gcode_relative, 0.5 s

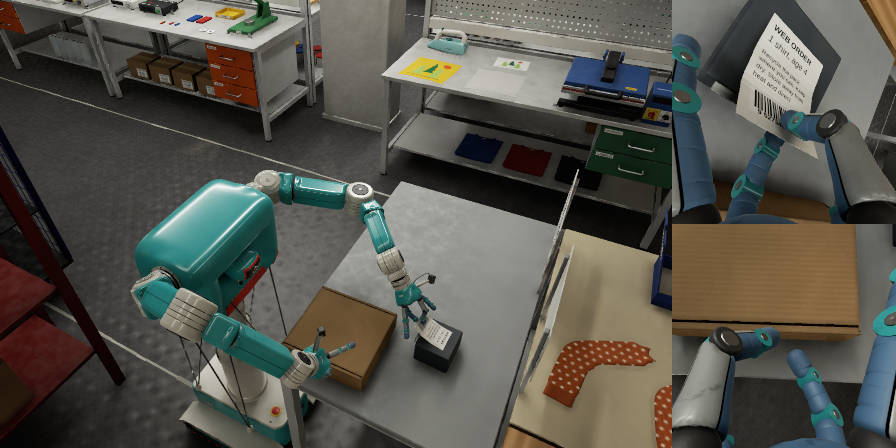R 486 -138 953, -2 67 -74, 72 -51 -47, 13, tips 0 -13 123, 93 0 111, 0 13 123, -91 0 113. L 675 132 916, 61 -23 -76, 77 -7 63, 0, tips 0 6 122, 77 0 122, 0 -3 121, -83 0 119. Base. Camera 892 -790 2131, -36 66 -66, 89 46 -3

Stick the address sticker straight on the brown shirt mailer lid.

T1 G91 G1 X0.0 Y0.0 Z0.0 A0.0 B0.0 C0.0 S12.6
T2 G91 G1 X6.9 Y-0.6 Z16.4
